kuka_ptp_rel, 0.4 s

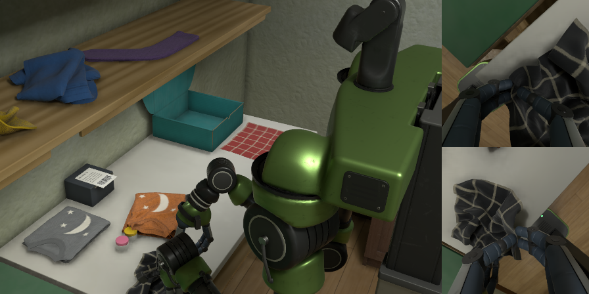R joints -21 -1 131 15 -93 162, 429 -54 94, 0 0 -100, -70 -71 0, 0, tips 0 -7 142, 12 8 145, -12 9 145. L joints -19 -9 125 15 -79 158, 418 74 15, 0 0 -100, 73 -68 0, 7, tips 0 11 141, 12 -13 144, -12 -14 144. Torso joints 537. Base. Camera -134 902 1040, 40 -77 -49, -88 -47 3

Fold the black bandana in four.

L: GRIP(25.0)
L: SET_thumb({thumb_x 0.0, thumb_y 9.6, thumb_z 3.1})
L: SET_index({index_x 0.0, index_y -6.9, index_z 1.8})
L: SET_middle({middle_x 0.0, middle_y -6.9, middle_z 1.9})
